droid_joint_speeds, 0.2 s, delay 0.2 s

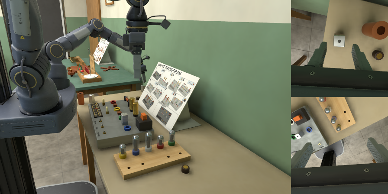R joints 7 9 0 92 -20 77 9, 421 -336 374, 0 0 -100, -21 -98 0, 110. L joints 36 58 17 59 -40 47 11, 613 483 97, 23 8 -97, 32 -95 0, 50. Torso joints 585. Base. Camera 292 -1012 538, 21 91 -35, 97 -22 1

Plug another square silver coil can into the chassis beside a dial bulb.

[0.00, 0.00, 0.00, 0.00, 0.00, 0.00, 0.00, 0.00, -0.01, 0.02, 0.00, -0.03, 0.00, 0.01, 0.00, 0.55, 0.000, 0.000, 0.000, 0.00]
